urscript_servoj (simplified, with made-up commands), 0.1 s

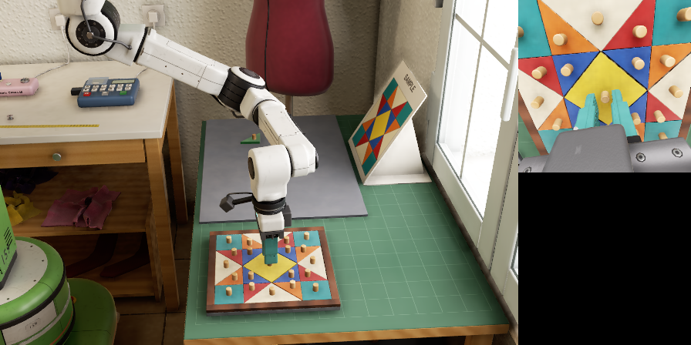R joints -3 63 87 81 -63 -89 -82, 707 -346 784, 0 0 -100, 9 -100 0, 20. Torso joints 400. Base. Camera 653 -1467 1652, 3 86 -51, 100 -5 -3
servoj([-0.0564, 1.0959, 1.5136, 1.4054, -1.0949, -1.5455, -1.4302])
rq_move(199)
set_torso([0.400])
set_base([0.000, 0.000, 0.0000])

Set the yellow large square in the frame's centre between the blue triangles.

servoj([-0.0869, 1.1306, 1.4959, 1.4696, -1.1271, -1.5949, -1.4494])
rq_move(118)
set_torso([0.401])
